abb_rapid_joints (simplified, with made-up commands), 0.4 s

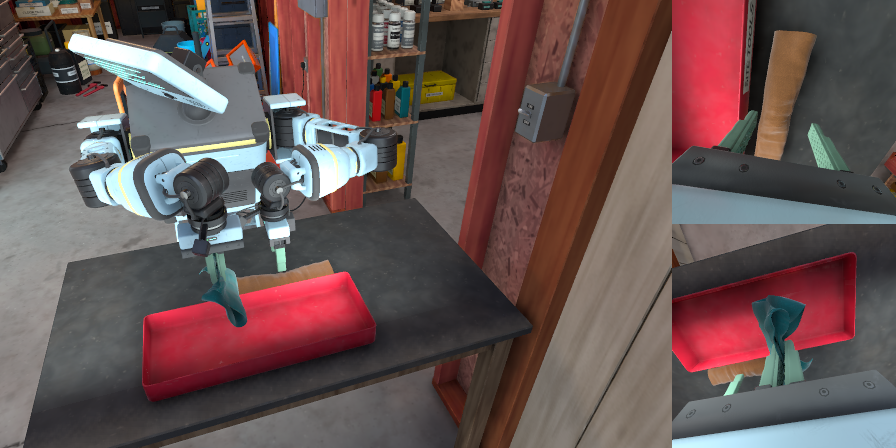R joints 135 -1 -82 45 93 -105 -133, 624 -17 194, -1 -2 -100, 2 -100 2, 5. L joints 130 35 -91 112 97 -91 -14, 465 127 87, 0 0 -100, -100 1 0, 72. Torso joints 317. Base. Camera 1340 4 782, -79 25 -57, 30 95 0
T_ROB_R: MoveAbsJ [135.4,-1.3,-82.1,45.3,93.2,-105.1,-133.3], v10, fine, tool0;
T_ROB_R: g_MoveTo 4.8;
T_ROB_L: MoveAbsJ [130.4,35.2,-90.8,112.2,96.8,-90.8,-13.9], v10, fine, tool0;
T_ROB_L: g_MoveTo 71.6;
Set_torso [317.0];
Set_base [0.0,0.0,0.0];

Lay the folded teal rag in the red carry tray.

T_ROB_R: MoveAbsJ [135.4,-0.9,-82.0,46.0,93.2,-105.1,-133.0], v80, fine, tool0;
T_ROB_R: g_MoveTo 5.7;
T_ROB_L: MoveAbsJ [130.5,35.0,-90.8,112.2,96.9,-90.9,-13.7], v80, fine, tool0;
Set_base [10.8,20.3,0.4];
